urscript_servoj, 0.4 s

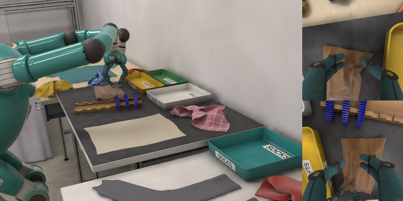R joints 124 54 -73 91 100 -96 -111, 541 -87 71, 0 0 -100, -100 4 0, 34, tips 0 -26 145, 12 25 147, -12 25 146. L joints 124 39 -80 59 108 -104 -138, 574 78 33, -29 4 -96, 95 -12 -29, 39, tips 0 30 145, 12 -27 147, -12 -27 147. Torso joints 327. Base. Camera 115 -1749 498, 32 90 -30, 93 -36 -8
servoj([2.1681, 0.9341, -1.2708, 1.5949, 1.7516, -1.6768, -1.9457]) # right
rq_move(186) # right
set_thumb([0.000, -0.026, 0.145]) # right
set_index([0.012, 0.025, 0.147]) # right
set_middle([-0.012, 0.025, 0.146]) # right
servoj([2.1662, 0.6754, -1.3887, 1.0277, 1.8908, -1.8180, -2.4106]) # left
rq_move(175) # left
set_thumb([0.000, 0.030, 0.145]) # left
set_index([0.012, -0.027, 0.147]) # left
set_middle([-0.012, -0.027, 0.147]) # left
set_torso([0.327])
set_base([0.000, 0.000, 0.0000])

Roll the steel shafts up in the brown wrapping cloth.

servoj([2.1500, 0.9365, -1.2760, 1.5809, 1.7424, -1.6701, -1.9595]) # right
rq_move(203) # right
set_thumb([0.000, -0.021, 0.144]) # right
set_index([0.012, 0.020, 0.146]) # right
set_middle([-0.012, 0.020, 0.146]) # right
servoj([2.1768, 0.6979, -1.3799, 1.0743, 1.8787, -1.7958, -2.3796]) # left
rq_move(204) # left
set_thumb([0.000, 0.022, 0.145]) # left
set_index([0.012, -0.021, 0.146]) # left
set_middle([-0.012, -0.021, 0.146]) # left
